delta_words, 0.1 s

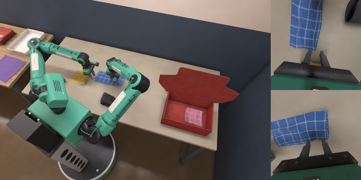R -164 1134 830, -1 100 -1, 96 1 -29, 40. L -350 1135 866, 16 98 -6, -29 -1 -96, 29. Base. Camera 2019, 1 84 54, 100 -1 0

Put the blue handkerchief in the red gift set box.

R left 26 up 20 away 6 tipaway 0 open 8 L left 38 up 19 away 17 tipnear 2 tipright 7 open 5 B500500500
